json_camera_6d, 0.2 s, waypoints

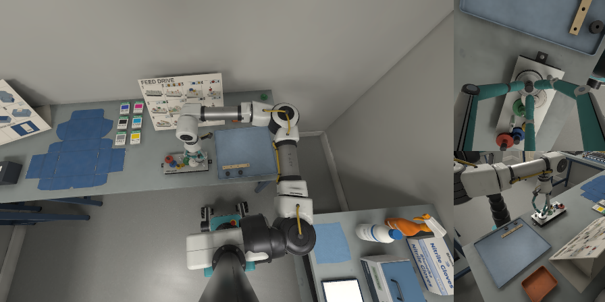R -148 22 957, 0 36 93, -11 93 -35, 19, tips 0 -16 199, 14 8 200, -13 9 199. Base. Camera 1790, 0 -36 -93
{"arm": {"position": [-0.148, 0.022, 0.957], "rotation": [0.994, 0.101, -0.039, -0.108, 0.929, -0.354], "gripper": 0.019, "thumb": [0.000, -0.016, 0.199], "index": [0.014, 0.008, 0.200], "middle": [-0.013, 0.009, 0.199]}, "base": [0.000, 0.000, 0.000]}

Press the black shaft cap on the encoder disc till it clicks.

{"arm": {"position": [-0.148, 0.019, 0.951], "rotation": [0.994, 0.101, -0.038, -0.108, 0.929, -0.353], "gripper": 0.025, "thumb": [0.000, -0.019, 0.199], "index": [0.016, 0.010, 0.200], "middle": [-0.016, 0.010, 0.199]}, "base": [0.000, 0.000, 0.000]}
